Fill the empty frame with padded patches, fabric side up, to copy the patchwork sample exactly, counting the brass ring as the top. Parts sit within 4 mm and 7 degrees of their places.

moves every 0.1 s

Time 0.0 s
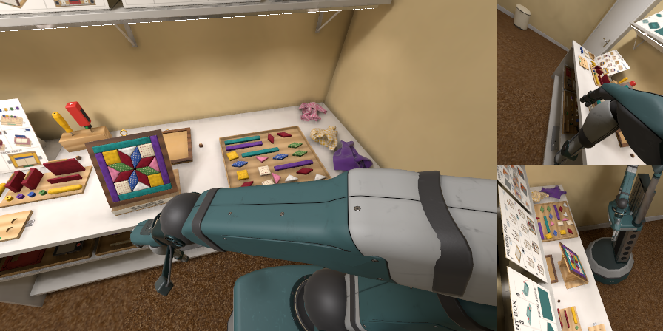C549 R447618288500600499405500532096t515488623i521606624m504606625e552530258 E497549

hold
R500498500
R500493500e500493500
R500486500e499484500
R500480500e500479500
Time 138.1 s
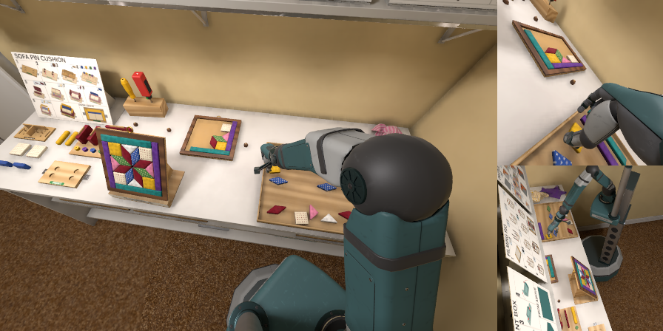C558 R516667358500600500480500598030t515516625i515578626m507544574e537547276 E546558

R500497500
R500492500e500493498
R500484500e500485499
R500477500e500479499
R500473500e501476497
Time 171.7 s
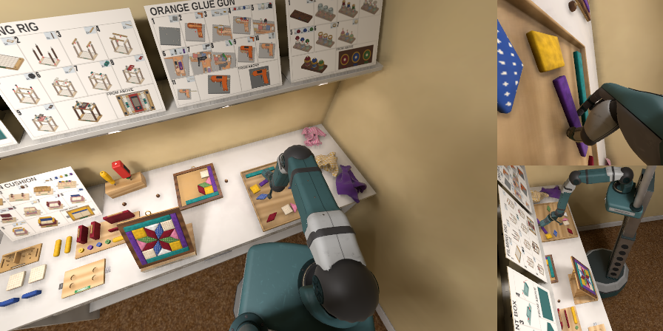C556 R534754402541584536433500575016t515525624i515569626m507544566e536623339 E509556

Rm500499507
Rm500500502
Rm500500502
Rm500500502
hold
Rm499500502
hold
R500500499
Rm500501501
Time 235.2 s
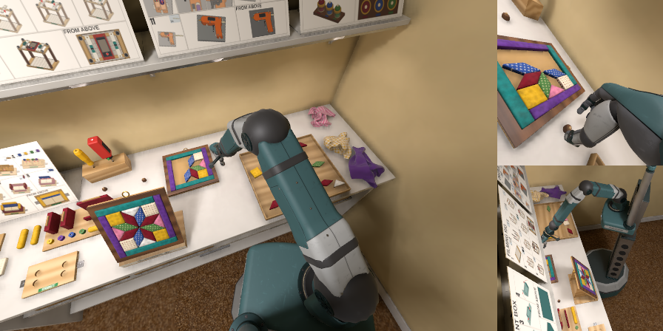C556 R465694393504600503446500584025t515519625i515575626m507544574e508573321 E509556

R553499519498515503500
R554500519498515503500
R553500518499516504500
R553500518499516504500
R553500518499515504500
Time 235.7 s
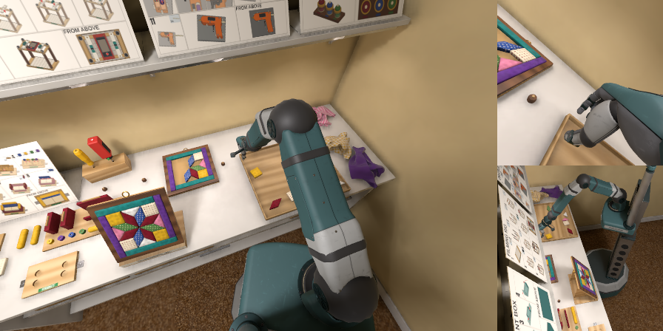C556 R493694402497600500473500596025t515519625i515575626m507544574e522571326 E509556

R554500518499515504500
R553500518499515504500
R553500518499515504500
R553500517500515504500
R554500517501515504500
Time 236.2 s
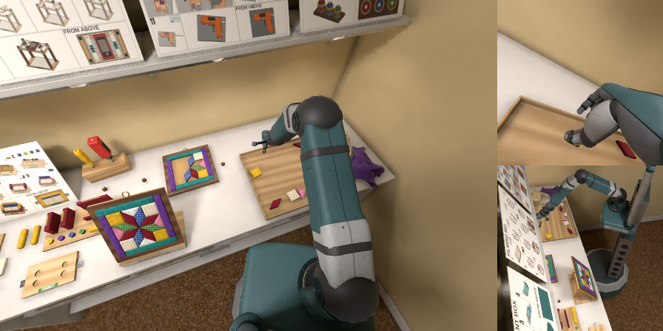C556 R521694411489599500502500600025t515519625i515575626m507544574e536572330 E509556

R553500517501515504500
R553500517501514504500
R553500516501514503500
R553500516501514504500
R551500516501513504500
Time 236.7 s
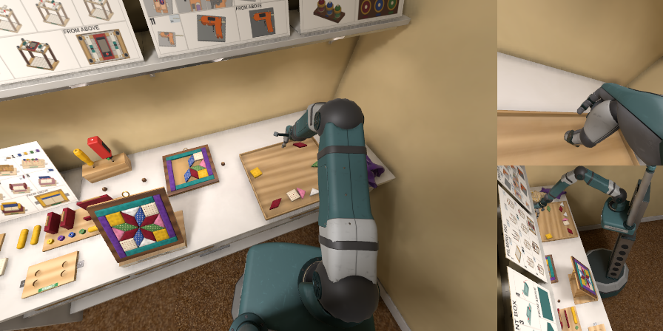C556 R548694421482598506530500595025t515519625i515575626m507544574e549576332 E509556

R547503514501512503500
R542505513502511503500
R535509511502509502500
R529512508501506501500
R520515505501504501500
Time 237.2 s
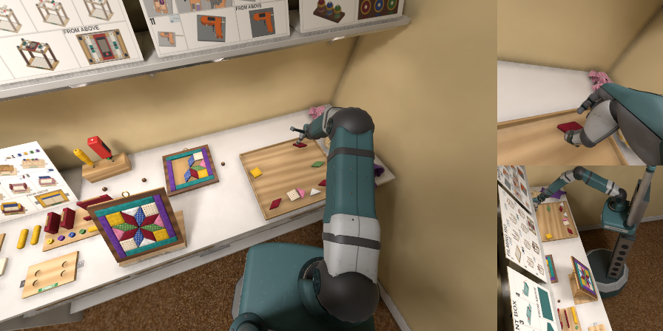C556 R568698427479597511547500589025t515519625i515575626m507544574e559584334 E509556

R511515503501503501500
R506509501
hold
hold
hold
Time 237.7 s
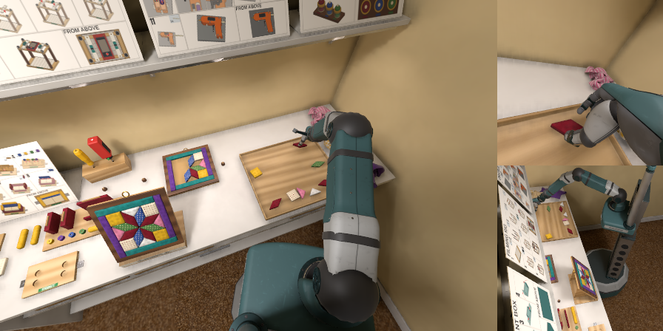C556 R572702428478597512549500587025t515519625i515575626m507544574e560588335 E509556

R499507500
R498513499
R499514499
R500512500
hold
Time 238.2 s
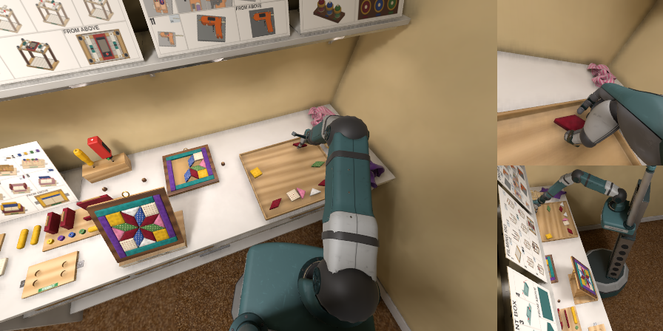C556 R571708428478597512549500587025t515519625i515575626m507544574e561592336 E509556

R500502500
hold
Rt500506500i500492500
hold
Rt500506499i500492499
Rt500501499i500496499
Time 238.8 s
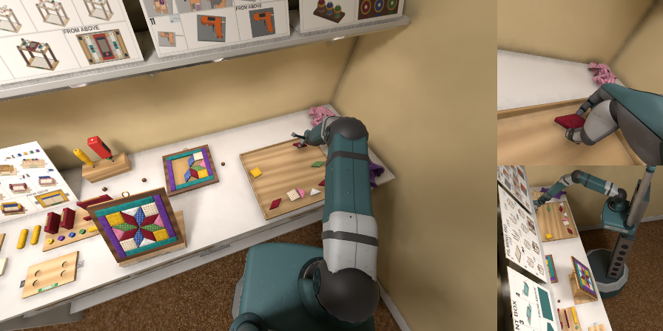C556 R571708428478597512549500587018t515523625i515568626m507544574e561593337 E509556

Rt500505499i501493498m500500499
Rt500507499i501493499m500500497
Ri501494499
Rm500500497
Rt501506499m500500497
Rm500500497
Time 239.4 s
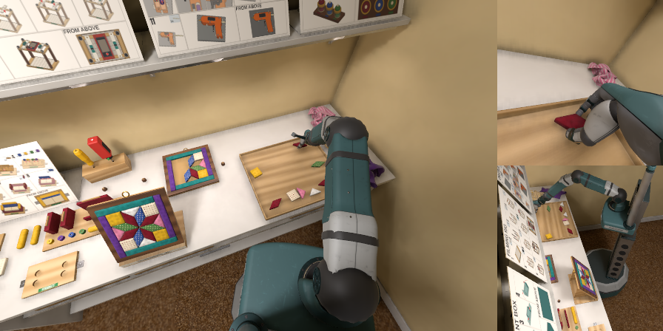C556 R571708428478597512549500587017t515523624i515567626m507544571e561593337 E509556

hold
R500496500m500500497
R500488500
R497480499500499500500
R492474498500498500500
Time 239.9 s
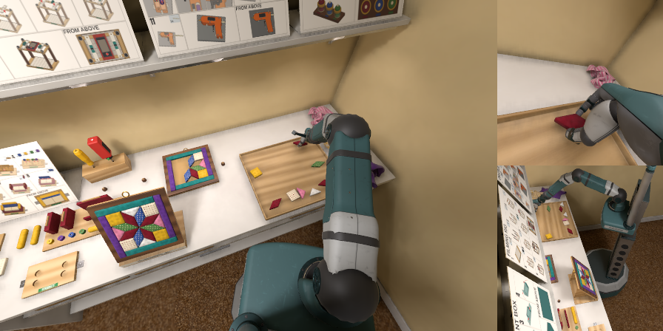C556 R571704428478597512548500587018t515523624i515567626m507544566e560589336 E509556

R481474496500497500500
R466480493500495500500
R454487490500492500500
R448494489499491500500
R446498488499491500500
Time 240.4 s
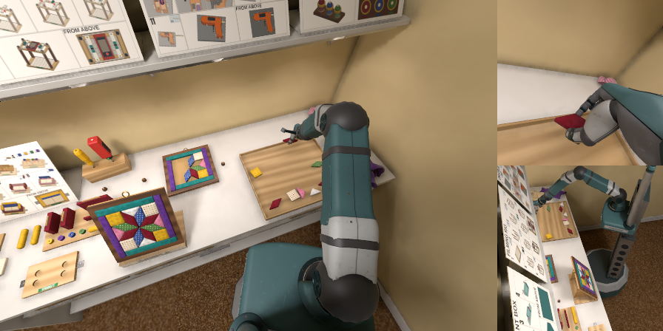C556 R552694424477597510538500592017t515523624i515567626m507544566e551578333 E509556

R445500488500491500500
R445500489500491500500
R445500488500491500500
R444500488500491500500
R444500488500491500500
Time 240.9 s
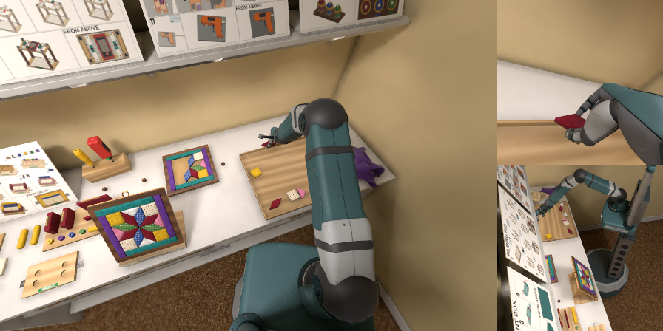C556 R523694417476597506522499598017t515523624i515567626m507544566e538575331 E509556

R444500488499490500500
R445499488500490500500
R445499488500491501500
R444500487500491501500
R444500488500490500500
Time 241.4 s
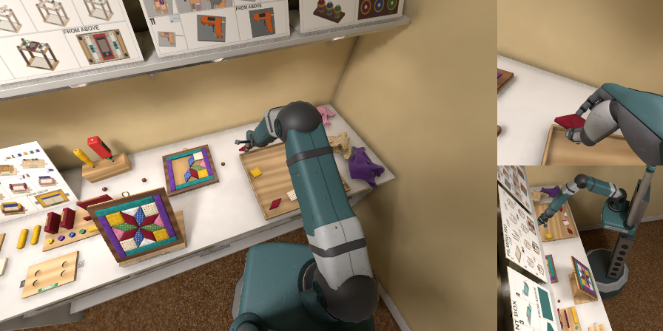C556 R493694411475597501504500600017t515523624i515567626m507544566e524575329 E509556

R445500488500490500500
R445500487500491500500
R445500487500491500500
R444500487500491500500
R445500487500491501500
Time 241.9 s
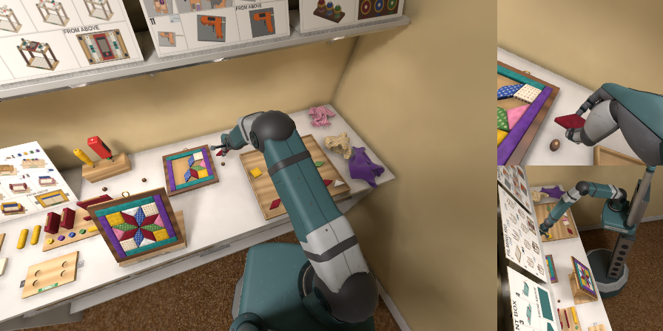C556 R464694404476597496485500599017t515523624i515567626m507544566e510579325 E509556

R447500488500492501500
R449500489500492500500
R455504489500493500500
R461507490500494501500
R469511492500496501500
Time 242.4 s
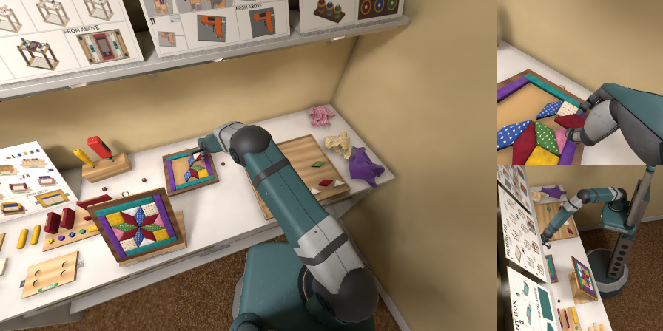C556 R438696399477597493472500596017t515523624i515567626m507544566e499587322 E509556

R478515495500497501500
R487515497500498500500
R494513498
R498509499
R500504499501500501500
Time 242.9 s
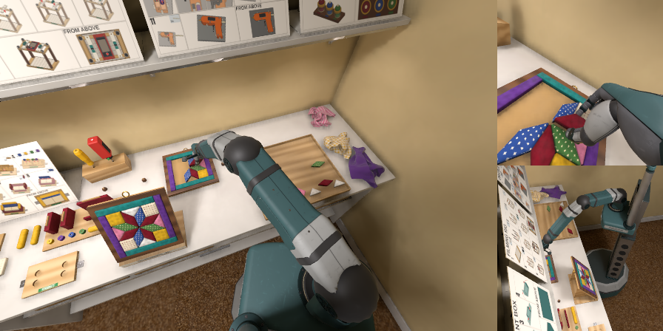C556 R431703397477597492469501595017t515523624i515567626m507544566e495595322 E509556

R500500500
hold
hold
hold
R500500501500499499500
hold
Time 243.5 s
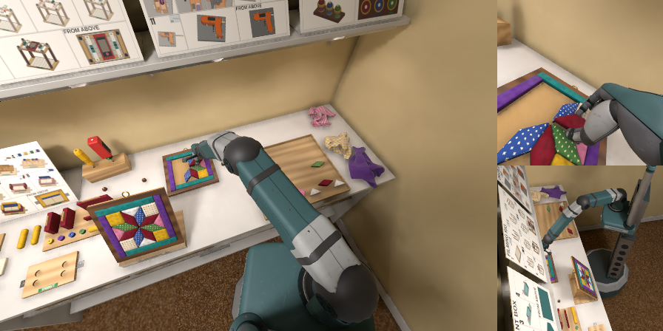C556 R431703397477597492468500595017t515523624i515567626m507544566e495595322 E509556

R501500500500500500500
hold
hold
Rt500504499i500495499
Rt500501500i500498500
Rt500499500i500501500
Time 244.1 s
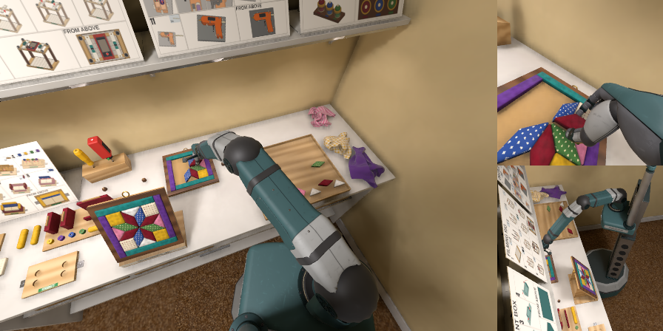C556 R432704397477597492468500595018t515523624i515567626m507544566e495595322 E509556

Rt500497500i500503500
Rt500495500i500505500
Ri500507500m500499503
Rt500499500i500504500m500500506
Rt500501500m499500506
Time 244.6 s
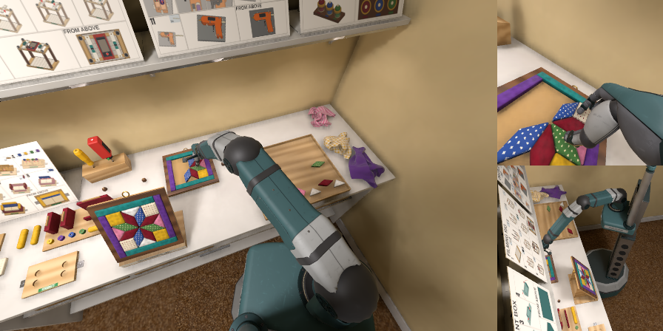C556 R431704397477597492468500595026t515518625i515574626m507543569e495595322 E509556

Rm499500504
Rt500501500m500500502
Rm500500502
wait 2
R502493499t500495500i500504500
R505486498
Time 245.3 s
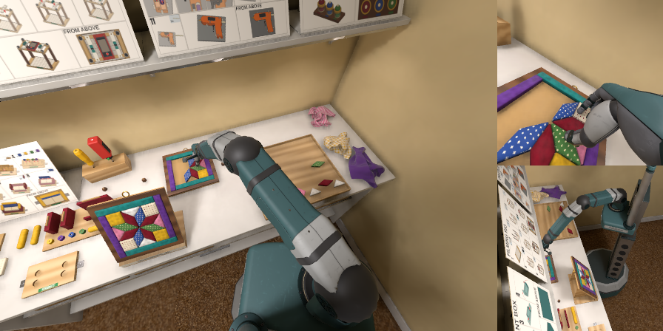C556 R432703397477597492468500595025t515519625i515575626m506543574e496593322 E509556

R514482496500501499500
R523482494t500499500
R534486490500502498500
R542491487500502498500
R547496486500503498500
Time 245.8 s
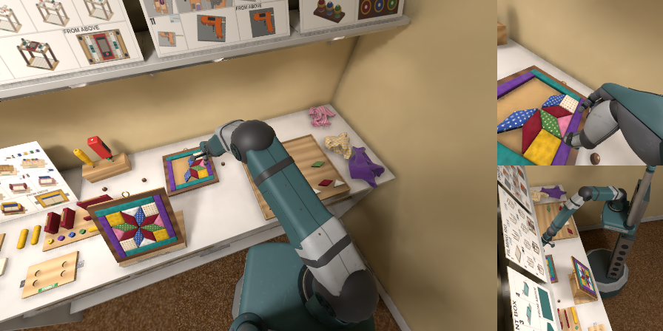C556 R446695393479598494471500596031t515515625i515578626m506543574e502578321 E509556

R550499486500503498500
R552500486500503497500
R552500486500504497500
R552500485500504498500
R552500485500505498500
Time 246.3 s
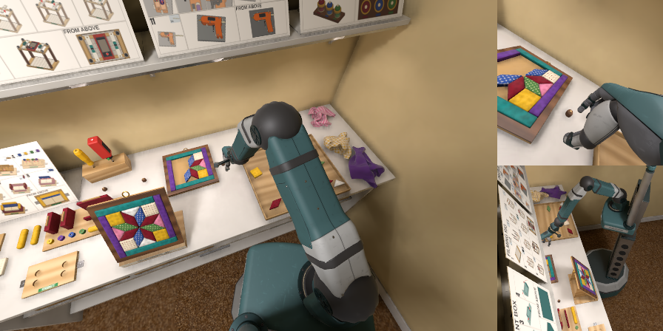C556 R474694385482598496478500597031t515515625i515578626m506543574e513567320 E509556

R553500486500505497500
R553501486500505497500
R553501486500506497500
R553500486500507497500
R553500486500507497500
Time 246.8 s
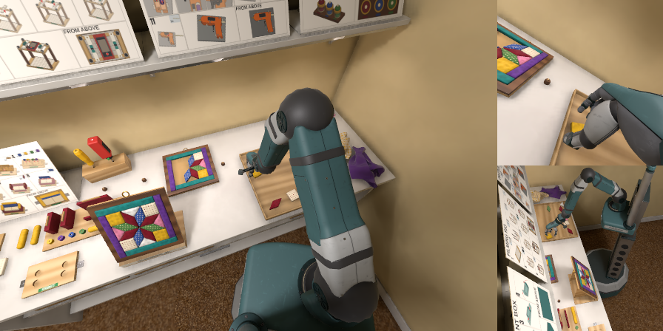C556 R502694376486599499489500599031t515515625i515578626m506543574e525560320 E509556

R553500486500507497500
R554500486500508497500
R553500486500509498500
R554501486499509498500
R554501486499509497500
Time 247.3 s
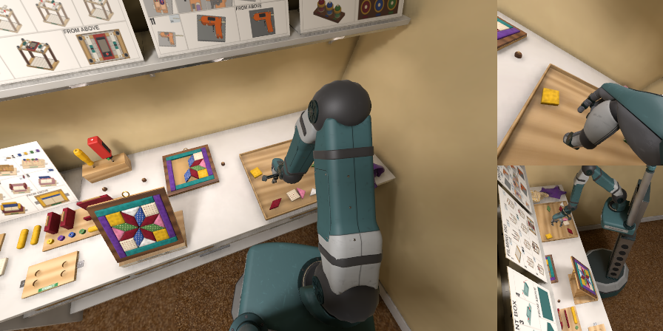C556 R530694368490600501504500600031t515515625i515578626m506543574e539556319 E509556

R554500486500510497500
R554500485500510497500
R553500486499510497500
R553501486499511498500
R549503487500510498500
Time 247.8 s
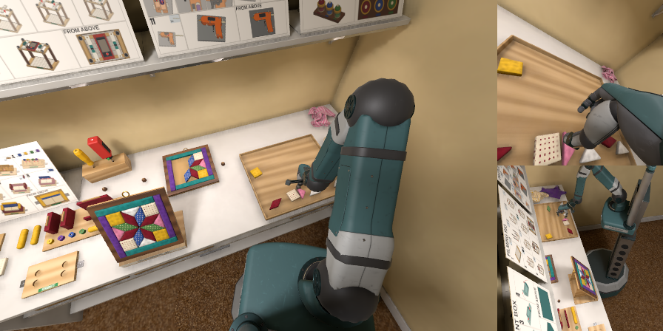C556 R558694360495600501524500597031t515515625i515578626m506543574e555555317 E509556

R544505488499509498500
R537509490499508498500
R530512492500506498500
R521515495500504498500
R513516496
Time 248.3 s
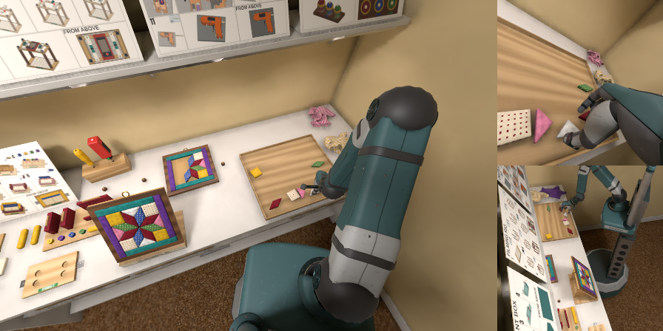C556 R575700355497600501536500593031t515515625i515578626m506543574e567560319 E509556

R506510498
hold
hold
hold
R500506500
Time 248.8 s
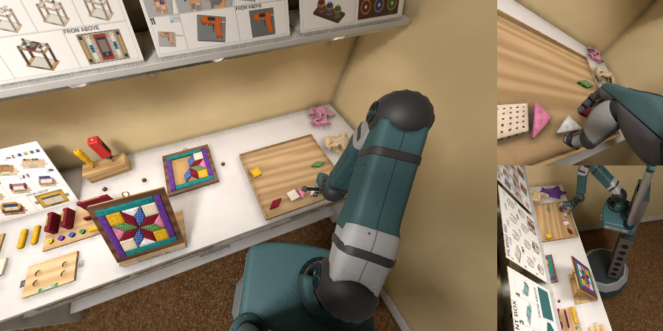C556 R576702355498600501536500593031t515515625i515578626m506543574e568562320 E509556

R499512500
R499514500
R499512501
R498507504500499500500
R495502508500498500500
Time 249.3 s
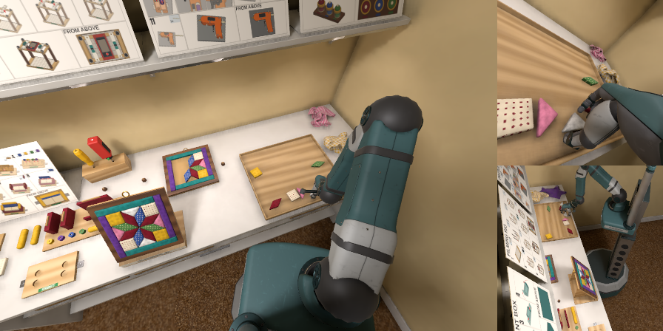C556 R576708356498600501536500593031t515515625i515578626m506543574e569568324 E509556

R493500512500497500500
R492500516500497500500
R493500518500497500500
R496499518500498500500
R498500517
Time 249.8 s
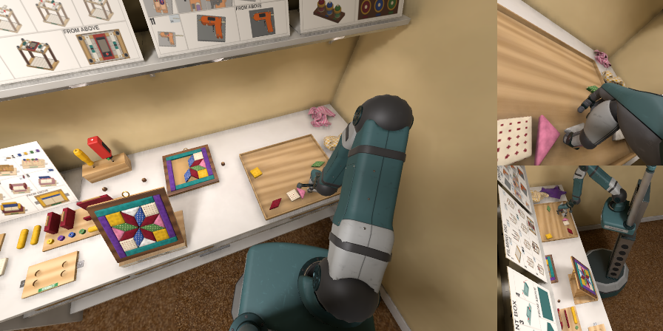C556 R573708364498600501531500595031t515515625i515578626m506543574e566568325 E509556

R500500516500499500500
R502500513
R503500509
hold
R500499501
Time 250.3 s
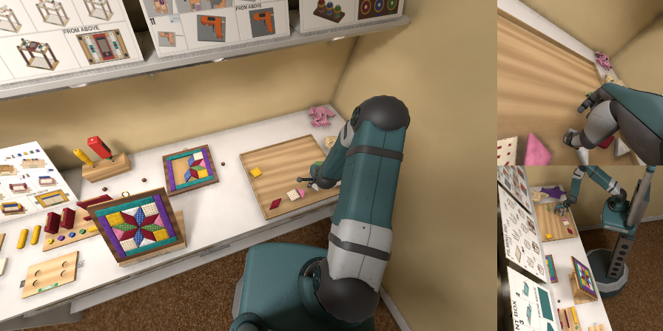C556 R573708370498600500530500595031t515515625i515578626m506543574e565569326 E509556

hold
R500500500
Rt500502500i500498500
R503500496500501500500t500505499i500494499m500500498
R505500491500503501500t500505500i500495500m500501500
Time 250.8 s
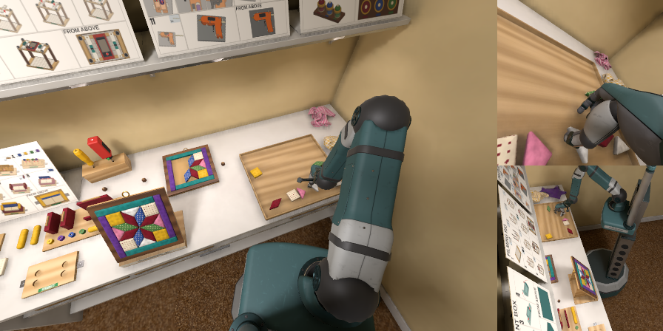C556 R574708369498600501531500595026t515518624i515575625m506543573e565569326 E509556

R506500489500503501500i500495499m500500499
R506500489500503500500t500503500i500497500m500500501
R506500490501503500500t500501500i500497500
R506500491500503500500t500503500i500496500m500500498
R504500494t500501500i500498500m500501500
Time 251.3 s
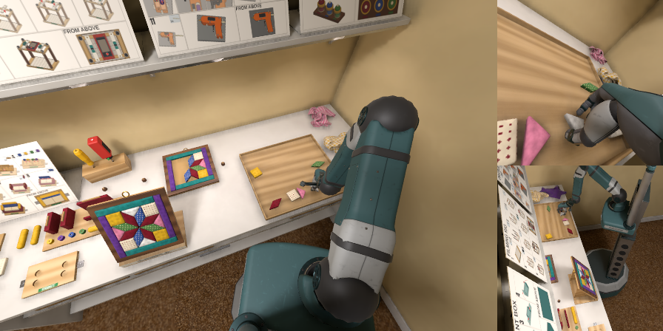C556 R577708364497600501536500593020t515522624i515570625m506543573e568568324 E509556

Rt500502500i500501500m500500501
R500500500500500500500
Rt500505500i500495500
Ri500495500
Rt500505500i500494500
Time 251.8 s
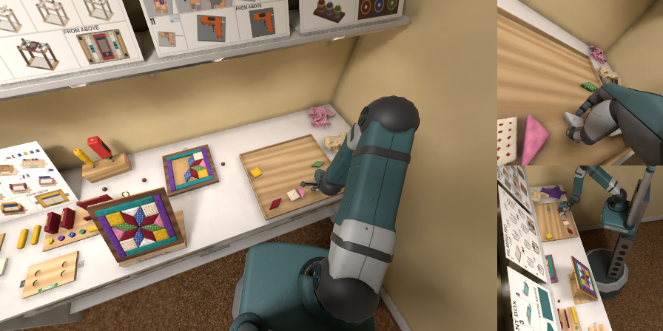C556 R577708363497600501536500593014t516526624i515566626m506543574e568568324 E509556

Rt499504500i500494500
Rt500504500i500497500
Rt500503499i500496499m500500499
Rm500500497
Rt500506499i500494499
Ri501494499m500500497
Rm500500497
hold
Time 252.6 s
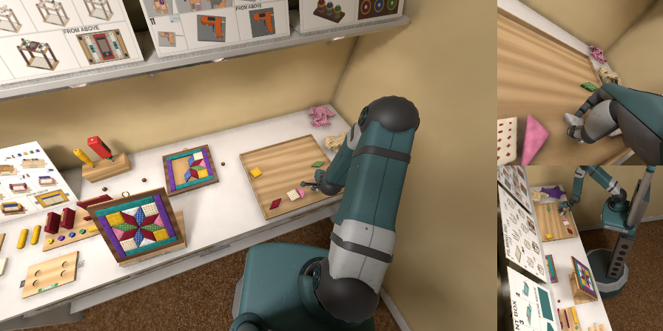C556 R577708363497600501536500593011t515528625i515564626m506544570e568568324 E509556

R501499500
R501492500
R499485500
R495477500500499500500
R488474500500497500500
